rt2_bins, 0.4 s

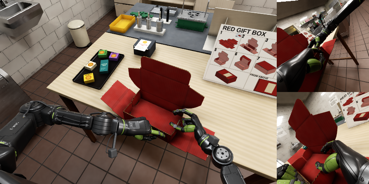R 516 -120 922, -2 96 -29, 99 6 13, 41, tips 22 23 124, 23 78 125, 8 79 125, -10 41 60, -21 40 54. L 409 -44 889, 20 -28 -94, -53 78 -35, 0, tips 32 -78 94, 29 -110 121, 6 -40 64, -10 -37 59, -22 -38 55. Base. Camera 143 -158 1549, 56 31 -77, 42 -91 -5

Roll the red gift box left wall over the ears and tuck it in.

0 128 128 127 128 128 128 124 128 128 128 128 128 128 128 128 128 128 128 130 128 127 129 128 128 128 128 128 128 255 128 128 128 128 128 128 128 128 128 128 128 128 128 128 128 128 128 128
